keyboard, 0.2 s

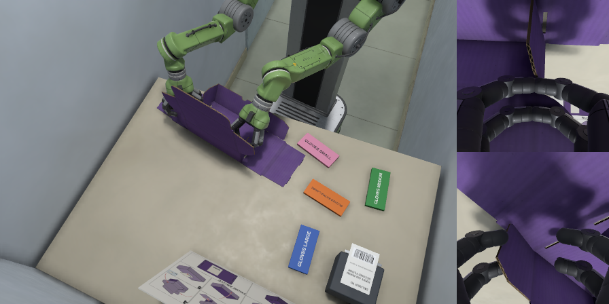R -235 1040 714, 0 95 -31, 97 8 23, 47, tips 18 -32 130, 18 32 131, -18 31 131, -18 -33 131. L -36 992 536, -47 72 -52, 78 5 -63, 0, tips 18 6 129, 18 -4 129, -18 -5 130, -18 5 131. Base. Camera 1080, -6 88 46, 100 7 0

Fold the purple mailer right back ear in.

R> d22 r4 s2 i4 e11 l5 L> r1
